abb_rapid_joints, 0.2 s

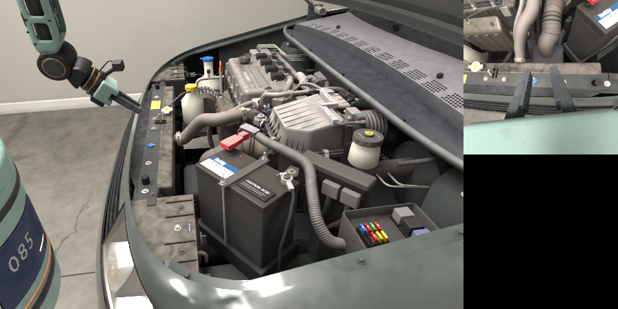R joints -74 57 7 111 -101 49 -18, 278 505 863, 71 13 -69, 18 -98 0, 28. Torso joints 225. Camera 414 -361 1240, 11 84 -53, 99 -15 -2
MoveAbsJ [-74.0,57.2,7.1,110.7,-101.0,48.8,-18.2], vmax, fine, tool0;
g_MoveTo 28.0;
Set_torso [224.5];

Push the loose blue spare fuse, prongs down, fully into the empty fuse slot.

MoveAbsJ [-73.3,58.3,5.3,116.5,-127.6,47.2,-9.8], vmax, fine, tool0;
